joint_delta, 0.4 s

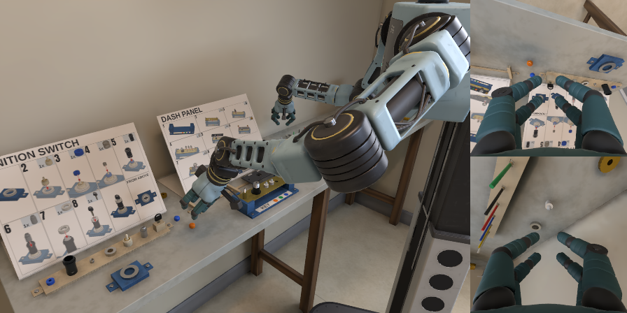R joints 7 27 9 81 -4 -81 -21, 446 -555 931, 9 -52 -85, 98 18 0, 25, tips 19 -21 131, 19 21 131, -19 20 131, -19 -20 131. L joints 48 56 -79 98 41 -43 -48, 542 240 951, 52 -14 -84, 26 96 0, 19, tips 19 18 131, 19 -18 131, -19 -17 131, -19 18 131. Torso joints 876. Base. Camera 231 910 1454, 26 -86 -44, -96 -29 1

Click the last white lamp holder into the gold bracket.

R510493490448492544511501t500500500i500500500m500500500r500500500 L500501500500500500499500t499500499i500500500m500500500r500500500 B500500500
